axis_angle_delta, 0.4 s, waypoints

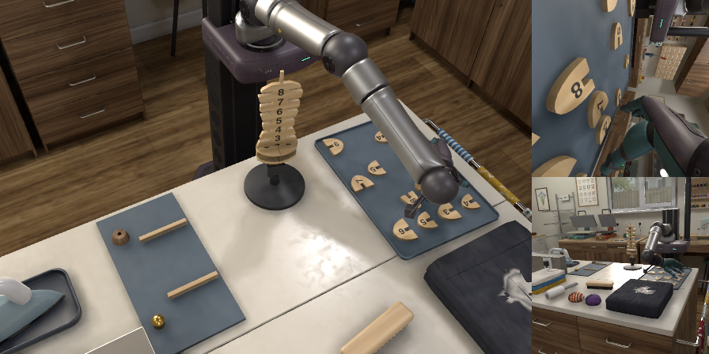R 626 212 920, 4 81 -59, -100 5 1, 96, tips 15 -12 123, 21 101 126, 4 107 126, -12 107 121, -28 103 103. Base. Camera 1210 -653 1950, -57 33 -75, 49 87 1

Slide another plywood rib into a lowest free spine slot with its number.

position: 0.2 0.0 -0.4; rotation: 0.26 -0.23 0.94 0.5; thumb: 0.0 0.0 0.0; index: 0.0 0.5 -0.2; middle: 0.0 -0.4 0.0; ring: 0.0 -0.2 0.1; little: 0.0 0.1 -0.1
base: 0.0 0.0 0.0
